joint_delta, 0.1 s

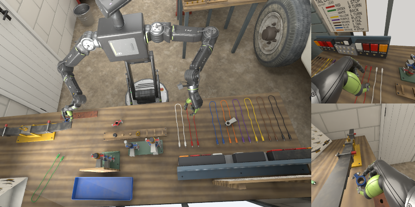R joints 11 58 -28 108 2 -99 156, 439 -504 71, 61 -29 -74, -41 -91 2, 14, tips 15 26 124, 16 66 125, 7 44 67, -10 40 60, -21 39 54. L joints 79 80 -81 114 56 -55 87, 514 361 215, 26 -37 -89, -82 -57 0, 20, tips 15 -23 125, 16 -72 126, 6 -43 75, -10 -40 66, -21 -39 60. Torso joints 441. Base. Camera 871 242 1167, -41 -7 -91, 6 99 -11

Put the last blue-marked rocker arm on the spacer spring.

R460540502576505534487486t502517495i503483495m500500498r500501498l500500499 L500499500499500500500500t500500500i500500500m500500500r500500500l500500500 B500500500
